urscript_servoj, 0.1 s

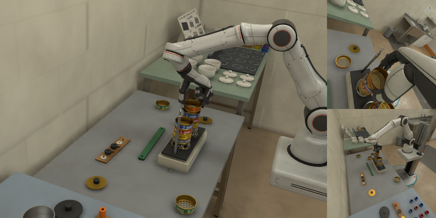R joints -6 30 85 -62 115 104, 584 -55 968, -1 -1 -100, -68 -74 1, 73, tips 22 18 176, 34 112 178, 9 112 178, -15 60 80, -31 59 73. Torso joints 493. Base. Camera 223 1408 1688, 29 -84 -45, -93 -37 9
servoj([-0.0977, 0.5322, 1.4779, -1.0876, 2.0136, 1.8209])
rq_move(118)
set_thumb([0.022, 0.018, 0.176])
set_index([0.034, 0.112, 0.178])
set_middle([0.009, 0.112, 0.178])
set_ring([-0.015, 0.060, 0.080])
set_little([-0.031, 0.059, 0.073])
set_torso([0.493])
set_base([0.000, 0.000, 0.0000])

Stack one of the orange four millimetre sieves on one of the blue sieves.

servoj([-0.0977, 0.5371, 1.4854, -1.0785, 1.9967, 1.8351])
rq_move(146)
set_thumb([0.022, 0.036, 0.174])
set_index([0.033, 0.103, 0.177])
set_middle([0.009, 0.103, 0.176])
set_ring([-0.015, 0.061, 0.079])
set_little([-0.030, 0.059, 0.073])
set_base([0.000, 0.000, 0.0001])
